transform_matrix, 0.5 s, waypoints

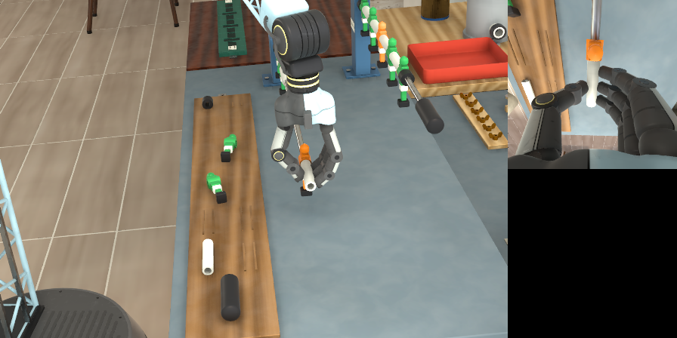R 783 -229 125, 0 0 -100, 99 13 0, 12, tips 0 -18 175, 30 17 178, 0 17 178, -30 17 178. Camera 854 -1587 873, -11 87 -48, 99 9 -8
matrix: -0.132 0.991 0.001 0.783 0.991 0.132 0.000 -0.229 0.000 0.001 -1.000 0.125; gripper: 0.012; thumb: 0.000 -0.018 0.175; index: 0.030 0.017 0.178; middle: 0.000 0.017 0.178; ring: -0.030 0.017 0.178

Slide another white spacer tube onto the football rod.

matrix: -0.140 0.990 -0.008 0.757 0.990 0.140 0.003 -0.045 0.004 -0.007 -1.000 0.125; gripper: 0.000; thumb: 0.000 0.021 0.152; index: 0.030 -0.006 0.168; middle: 0.000 -0.006 0.167; ring: -0.030 -0.006 0.168
